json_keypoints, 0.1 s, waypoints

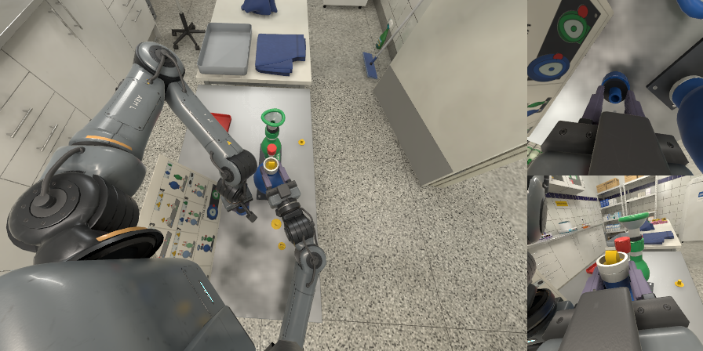R 383 224 953, 33 94 0, 94 -33 0, 47. L 243 233 798, 0 0 -100, 97 -24 0, 39. Base. Head 49 67. Camera 197 44 1507, 25 29 -92, 76 -65 0
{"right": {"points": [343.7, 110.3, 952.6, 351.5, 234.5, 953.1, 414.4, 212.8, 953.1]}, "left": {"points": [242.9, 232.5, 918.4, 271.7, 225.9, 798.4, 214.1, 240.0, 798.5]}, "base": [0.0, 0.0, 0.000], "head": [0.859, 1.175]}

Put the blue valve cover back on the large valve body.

{"right": {"points": [343.6, 110.1, 952.6, 356.8, 232.7, 953.1, 410.1, 213.9, 953.2]}, "left": {"points": [243.7, 232.2, 915.6, 272.8, 225.4, 795.7, 215.2, 239.6, 795.6]}, "base": [-0.1, -0.2, 0.000], "head": [0.857, 1.175]}
